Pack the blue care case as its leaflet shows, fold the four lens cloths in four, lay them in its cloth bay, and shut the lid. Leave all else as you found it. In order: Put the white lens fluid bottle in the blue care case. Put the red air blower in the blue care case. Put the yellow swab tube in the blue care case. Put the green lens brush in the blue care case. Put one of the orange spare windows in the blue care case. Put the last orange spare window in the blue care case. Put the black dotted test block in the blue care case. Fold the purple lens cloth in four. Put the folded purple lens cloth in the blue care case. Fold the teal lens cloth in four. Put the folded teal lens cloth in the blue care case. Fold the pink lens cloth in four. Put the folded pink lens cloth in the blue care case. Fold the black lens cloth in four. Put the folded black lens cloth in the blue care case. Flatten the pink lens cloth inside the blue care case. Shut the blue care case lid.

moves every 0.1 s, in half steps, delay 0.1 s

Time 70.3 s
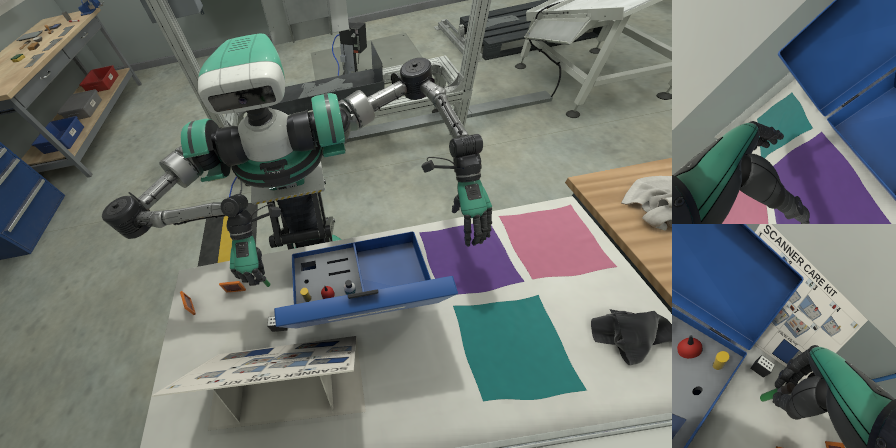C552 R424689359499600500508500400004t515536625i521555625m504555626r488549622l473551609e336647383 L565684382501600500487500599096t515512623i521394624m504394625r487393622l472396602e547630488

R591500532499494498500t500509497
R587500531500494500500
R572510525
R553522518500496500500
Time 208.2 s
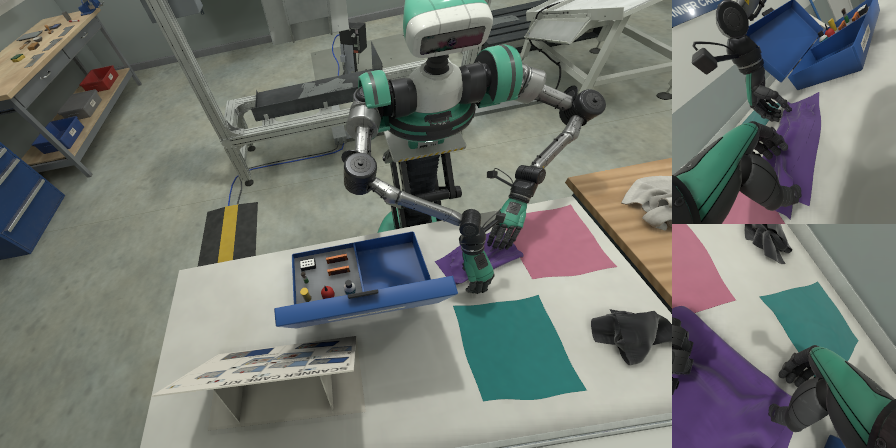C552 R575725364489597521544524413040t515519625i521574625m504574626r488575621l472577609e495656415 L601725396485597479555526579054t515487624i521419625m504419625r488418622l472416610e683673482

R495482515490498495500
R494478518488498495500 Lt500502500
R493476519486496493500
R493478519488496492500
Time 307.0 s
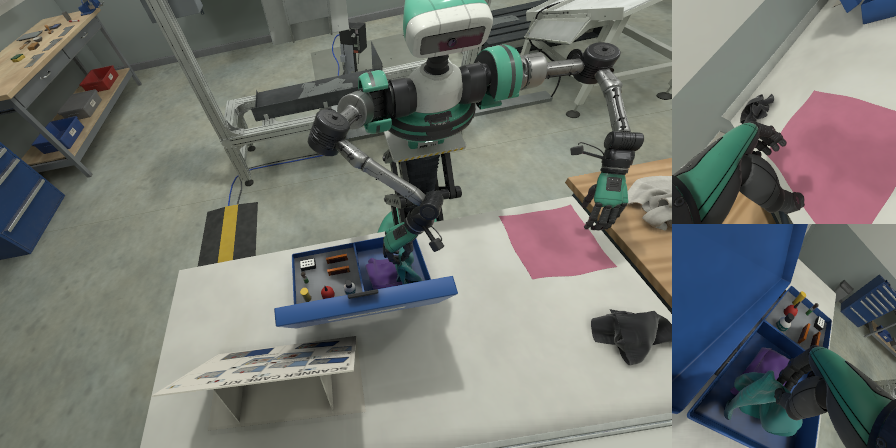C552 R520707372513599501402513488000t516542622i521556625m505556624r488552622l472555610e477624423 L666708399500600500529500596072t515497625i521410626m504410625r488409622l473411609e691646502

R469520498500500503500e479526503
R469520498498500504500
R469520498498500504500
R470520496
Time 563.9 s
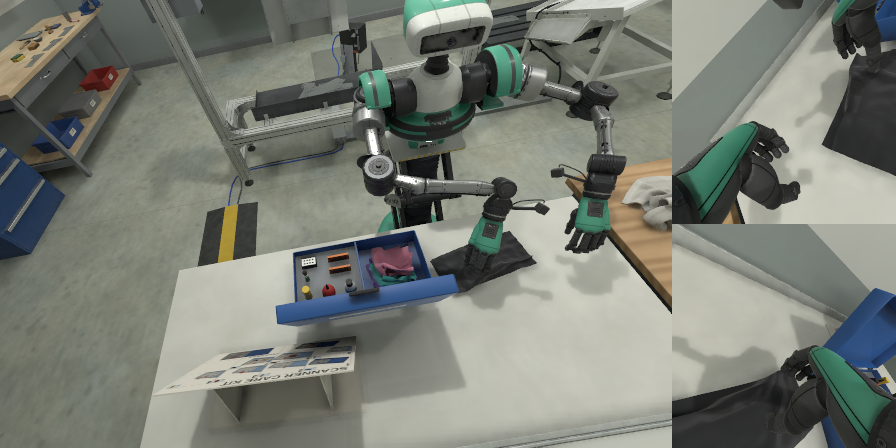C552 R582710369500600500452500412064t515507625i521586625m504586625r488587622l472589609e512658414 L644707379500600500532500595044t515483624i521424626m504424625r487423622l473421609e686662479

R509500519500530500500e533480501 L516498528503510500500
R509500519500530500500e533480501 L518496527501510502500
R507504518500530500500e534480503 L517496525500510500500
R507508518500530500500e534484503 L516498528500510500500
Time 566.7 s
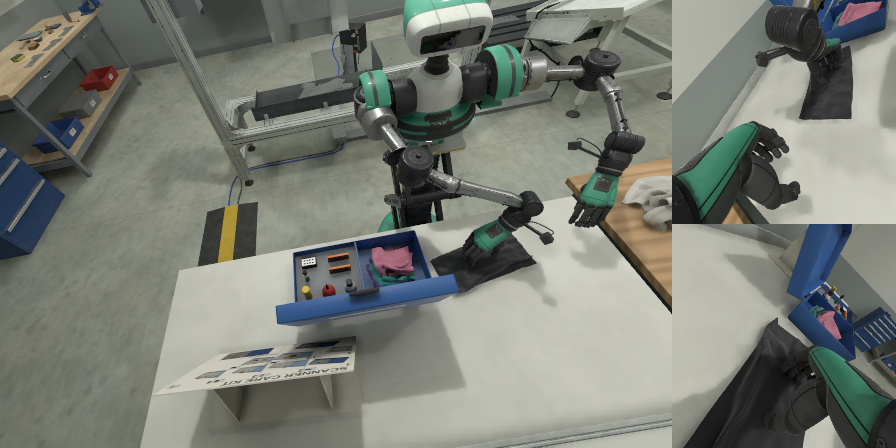C552 R588726379500600500405500468064t515507625i521586625m504586625r488587622l472589609e536660420 L656705398500600500554500584044t515483624i521424626m504424625r487423622l473421609e691650497

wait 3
R500502500
R500504500
hold
R498504501
hold
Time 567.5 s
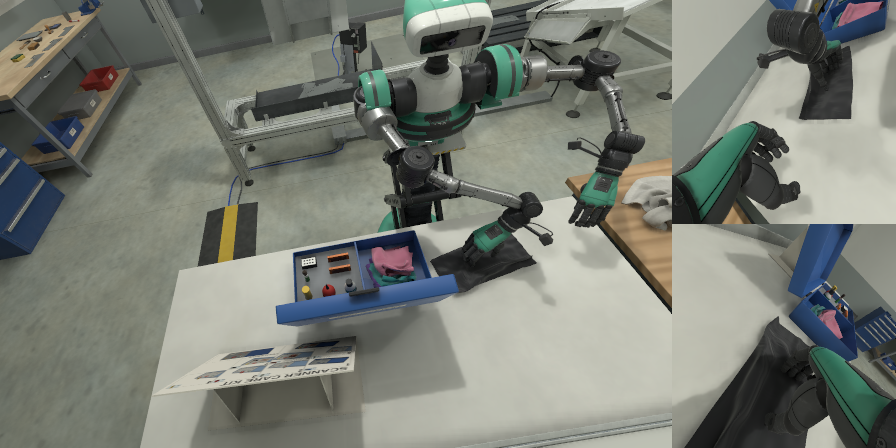C552 R588727379500600500405500468064t515507625i521586625m504586625r488587622l472589609e536661420 L656705398500600500554500584044t515483624i521424626m504424625r487423622l473421609e691650497

Rt500500499
L500500500
hold
Rt500504500i500497500m500497500r500498500l500497500
Rt500509500i500492500m500492500r500492500l500492500
R500504500t500503500i500496500m500495500r500494500l500495500
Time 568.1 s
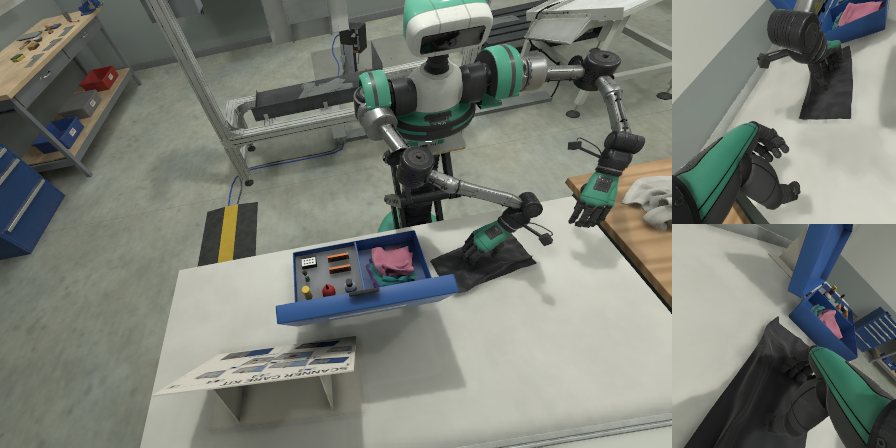C552 R588727379500600500405500468062t515508624i521585625m504585625r488586622l472586609e536661420 L656705398500600500554500584044t515483624i521424626m504424625r487423622l473421609e691650498

Rt500508500i500498500m500499500r500495500l500496500
Rt500513500i500495500m500499500r500496500l500497500
Rt501517499i500493500m500497500
Rt501514498i500492499m500496499r500497500l500497500
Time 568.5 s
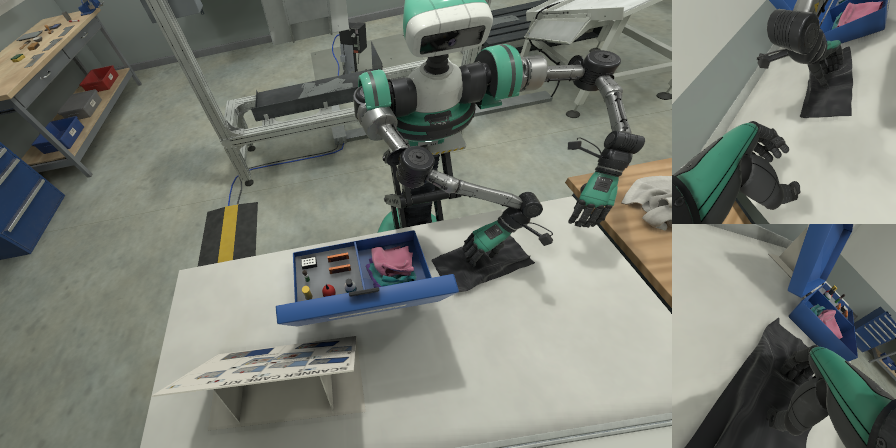C552 R588727379500600500405500468046t515518624i521579626m504581625r488578622l472580609e536661420 L656705398500600500554500584044t515483624i521424626m504424625r487423622l473421609e691650498

Rt501511498i500492499m500494500r500495500l500495500
Rt500508499i500492499m500494500r500494500l500494500
Rt500504500i500495500r500494500l500495500
Rt500500501m500497500r500495500l500495500
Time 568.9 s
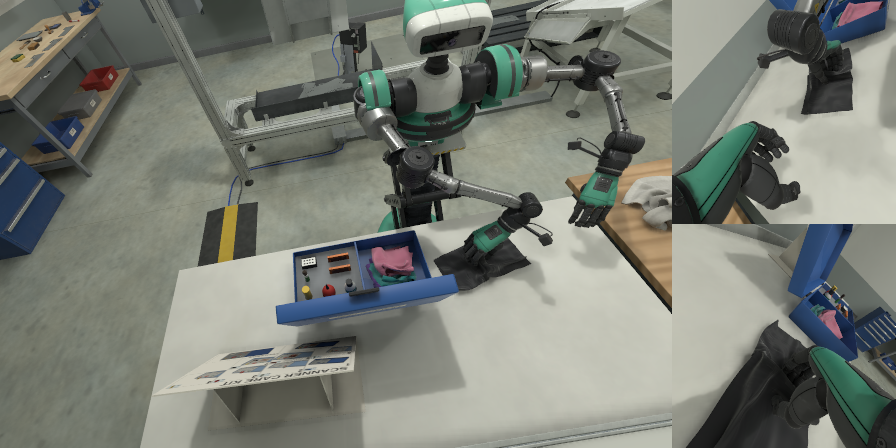C552 R587727379500600500405500468024t516533622i521570625m504573624r488572622l472574609e536661420 L656705398500600500554500584044t515483624i521424626m504424625r487423622l473421609e691650498

Rt499497501m500497500r500495500l500495500
Rt499496501
Rr500497500l500497500
Rt500496501m500500501
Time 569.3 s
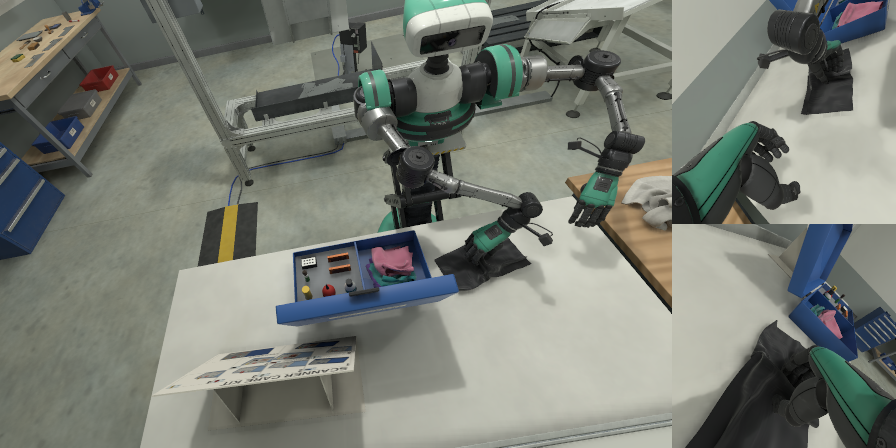C552 R588727379500600500405500468024t515531623i521569625m504570624r488566622l472568609e536661420 L656705398500600500554500584044t515483624i521424626m504424625r487423622l473421609e691650498

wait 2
Rt500501500i500498500m500499500
Rt500506499i500496500m500497500
Rt501511497i500494499m500496499r500499500l501499500
Ri500494499m500496499r500498500l501498500
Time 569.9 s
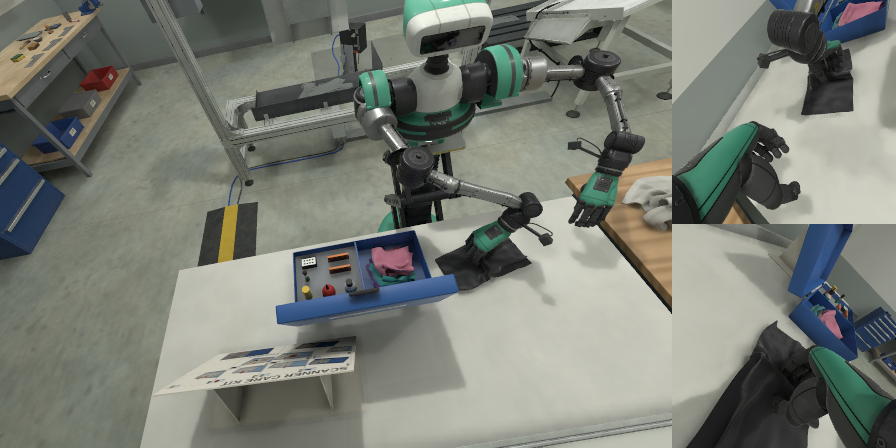C552 R588727379500600500405500468020t515533623i521567625m504568625r488565622l472567609e536661420 L656705398500600500554500584044t515483624i521424626m504424625r487423622l473421609e691650498

Rt501507498i500495499m500497499r500498500l500498500
Rm500498500r500498500l500498500
Ri500497500m500498500l500498500
Rt500502500r500498500l500498500
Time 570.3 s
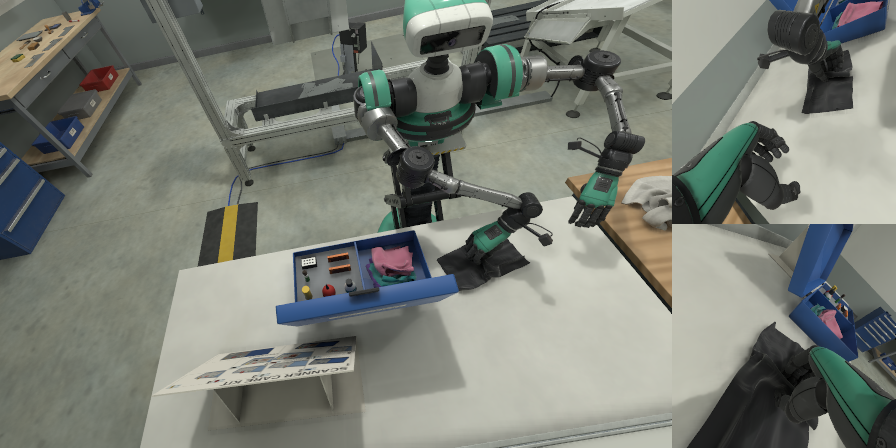C552 R588727379500600500405500468006t517541621i521560624m504564624r488563622l472564609e536661420 L656705398500600500554500584044t515483624i521424626m504424625r487423622l473421609e691650498

Ri500498500m500499500l500498500
Rt500503500i500498500m500498501r500498500l500498500
Ri500497499m500498500r500498500l500498500
Rm500498500r500498500l500498500
Rt499501500i500498500r500498500l500498500
Rt499498501i500500501
Rt499496502i500501501m500500501r500498500
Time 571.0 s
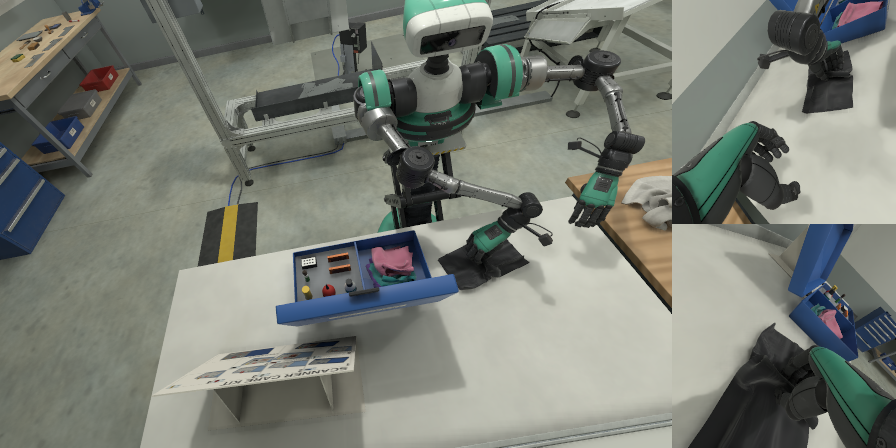C552 R588727379500600500405500468003t516541622i521558624m504561624r488558622l472560609e536661420 L656705398500600500554500584044t515483624i521424626m504424625r487423622l473421609e691650498

Rt499496502l500499500
Rt499496502
Rt500498501r500499500l500498500
Rt500503499i500498500m500498500r500498500
Rt501508497i500495499m500497499
Rt501509497
Ri499496498m500498499l500499500
Rm500498500
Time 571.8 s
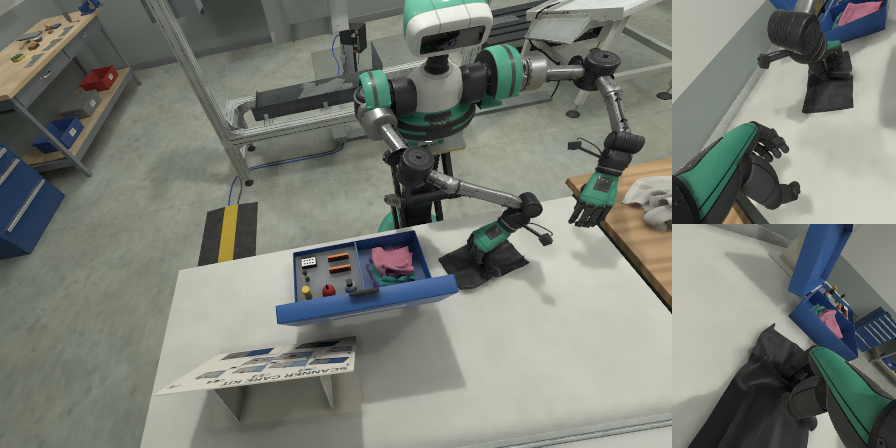C552 R588727379500600500405500468000t516543622i520558624m504558624r488555622l472557609e536661420 L656705398500600500554500584044t515483624i521424626m504424625r487423622l473421609e691650498

Ri500495499r500499500
Ri500495499
hold
Rt500508497i500495498m500498499l500499500
R500502500
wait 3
R500490500
R497478500
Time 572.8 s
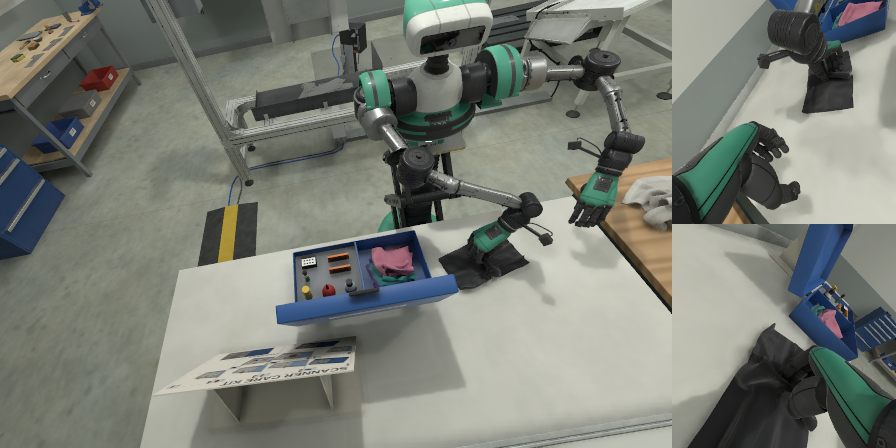C552 R588727379500600500405500468000t516543622i521557624m504557624r488555622l472556609e536661420 L656705398500600500554500584044t515483624i521424626m504424625r487423622l473421609e691650498

R497462500
R497452500
R496448501
R492448499
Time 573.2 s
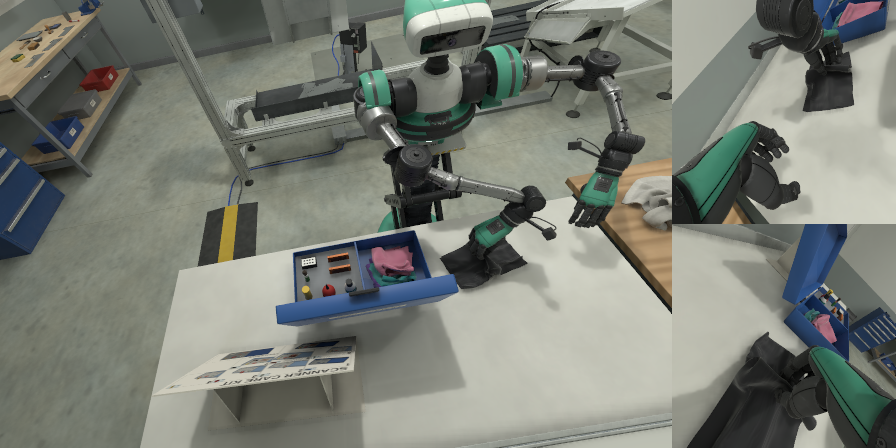C552 R587718379500600500405500468000t516543622i521557624m504557624r488555622l472556609e534656419 L656705398500600500554500584044t515483624i521424626m504424625r487423622l473421609e691650498

R489448499
R484448500
R482450500e480462489
R482448500e477452491
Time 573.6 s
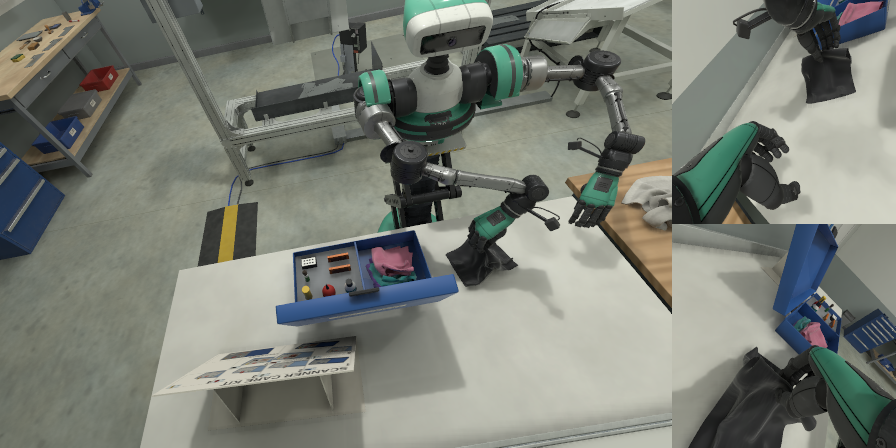C552 R584708379500600500405500468000t516543622i521557624m504557624r488555622l472556609e529650416 L656705398500600500554500584044t515483624i521424626m504424625r487423622l473421609e691650498

R482448500e481450493
R482450500e480452496
R477452498e480458496
R476452500e475458498
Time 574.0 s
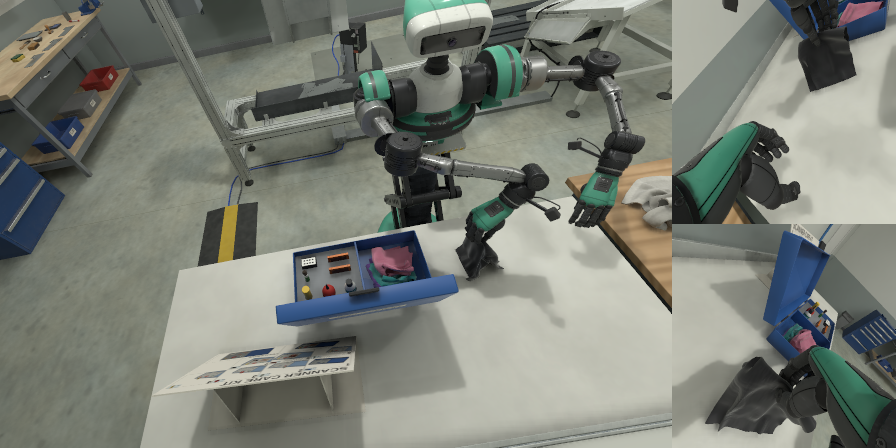C552 R580698379500600500405500468000t516543622i521557624m504557624r488555622l472556609e525641415 L656705398500600500554500584044t515483624i521424626m504424625r487423622l473421609e691650498

R473454499502502499500e475460498
R470456499500504500500e472460501
R466458500500504500500e472460501
R466460500e470462502
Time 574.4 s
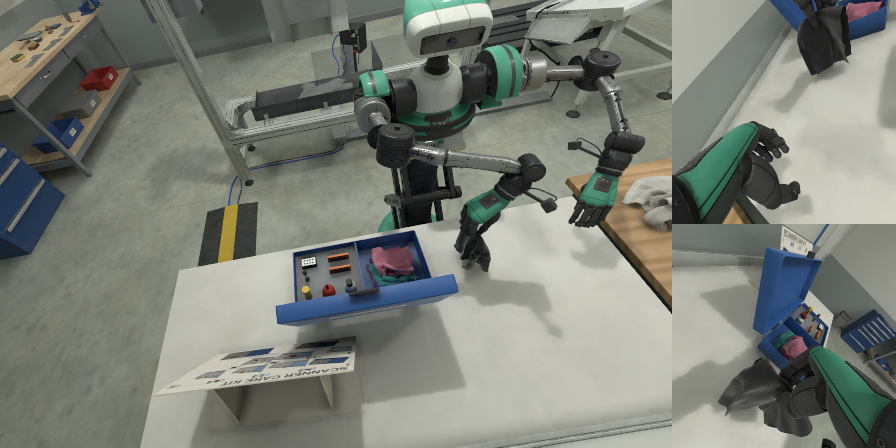C552 R574689379500600500405500470000t516543622i521557624m504557624r488555622l472556609e519632415 L656705398500600500554500584044t515483624i521424626m504424625r487423622l473421609e691650498

R465462499500504500500e469464503
R462462499e470466505
R460466500501504502500e465464509
R457468500501506502500e465460512
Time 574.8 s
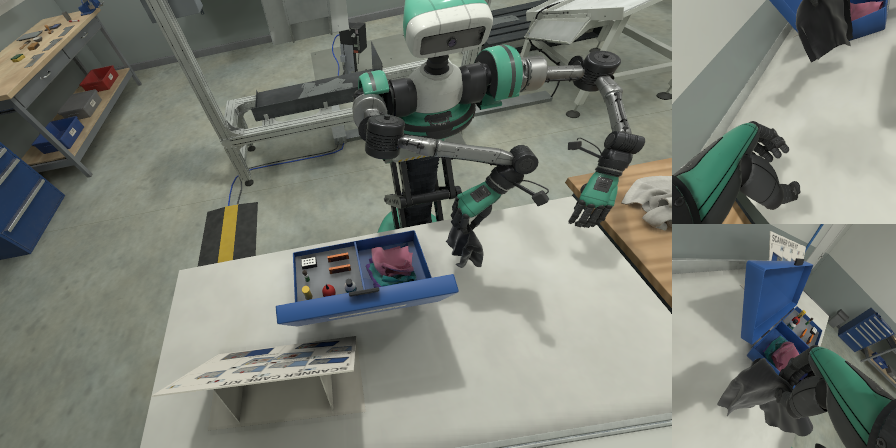C552 R567681379500600500404500472000t516543622i521557624m504557624r488555622l472556609e512625416 L656705398500600500554500584044t515483624i521424626m504424625r487423622l473421609e691650498

R453476498500508500500e466458513
R453476498500508500500e468458515
R451484498500508500500e468464515
R449486496500508500500e465466517
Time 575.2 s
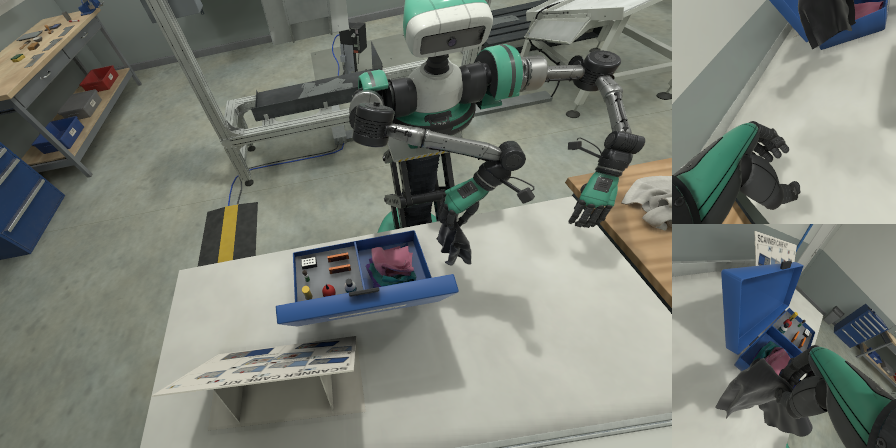C552 R557677378500600500403500477000t516543622i521557624m504557624r488555622l472556609e506617419 L656705398500600500554500584044t515483624i521424626m504424625r487423622l473421609e691650498

R448490498500508500500e466466519
R448494498502508499500e469468519
R448496498500508500500e472470519
R449498496501508502500e473476518
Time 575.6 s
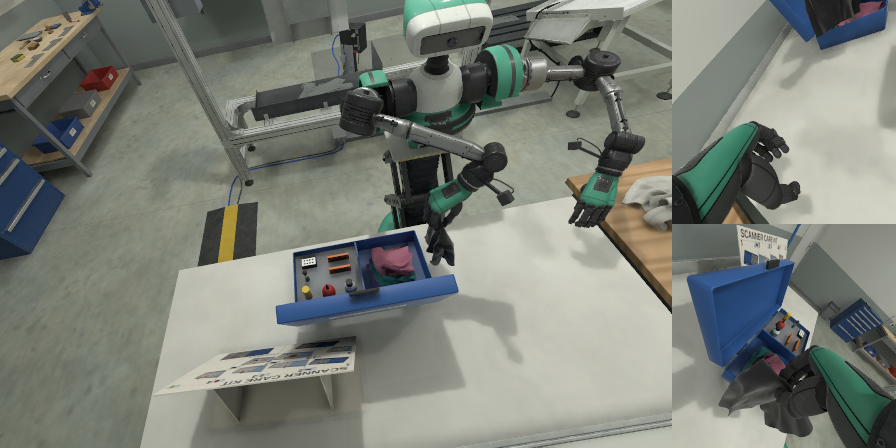C552 R546676378501600500401501483000t516543622i521557624m504557624r488555622l472556609e499610423 L656705398500600500554500584044t515483624i521424626m504424625r487423622l473421609e691650498

R452500496501506502500e475484514
R458502497500506500500
R466502497500504500500
R477500498500504500500
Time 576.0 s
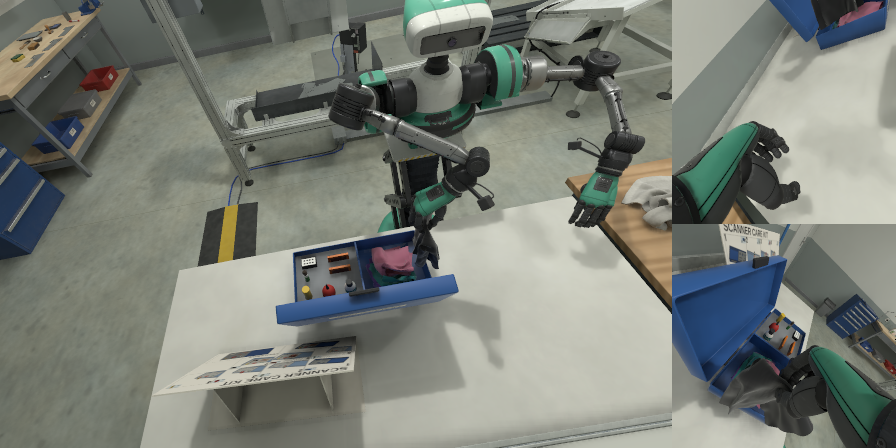C552 R537676377500600500401500487000t516543622i521557624m504557624r488555622l472556609e493608425 L656705398500600500554500584044t515483624i521424626m504424625r487423622l473421609e691650498

R489500499
hold
hold
hold
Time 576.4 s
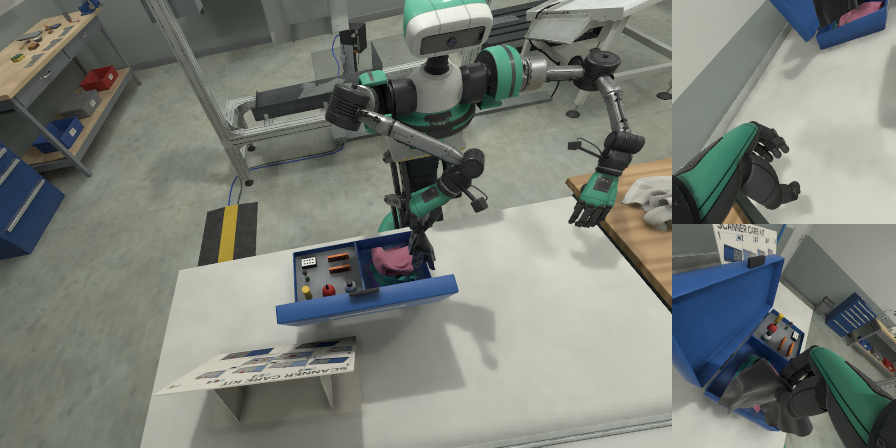C552 R536676377500600500401500488000t516543622i521557624m504557624r488555622l472556609e492608425 L656705398500600500554500584044t515483624i521424626m504424625r487423622l473421609e691650498

hold
hold
hold
hold
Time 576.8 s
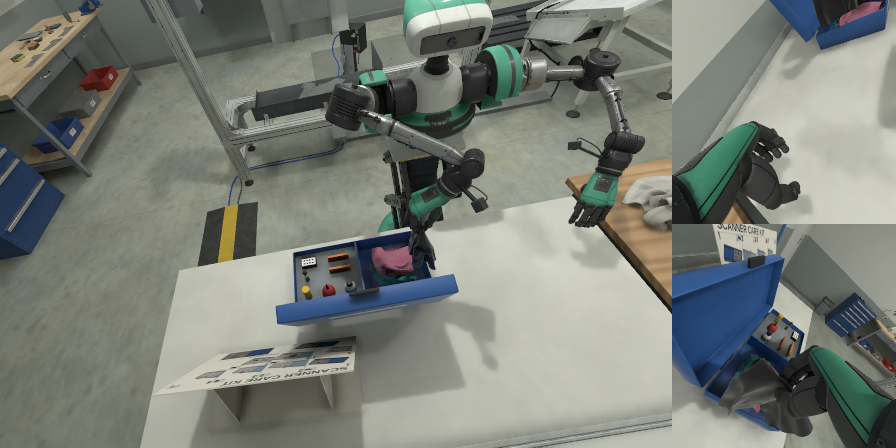C552 R536676377500600500401500488000t516543622i521557624m504557624r488555622l472556609e493608425 L656705398500600500554500584044t515483624i521424626m504424625r487423622l473421609e691650498

hold
hold
hold
hold
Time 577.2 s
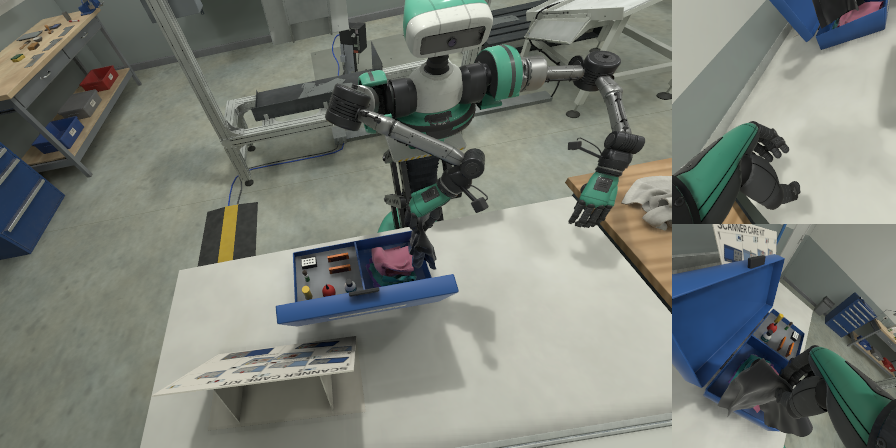C552 R536676377500600500401500488000t516543622i521557624m504557624r488555622l472556609e493608425 L656705398500600500554500584044t515483624i521424626m504424625r487423622l473421609e691650498

hold
hold
hold
R496508498
R495518497
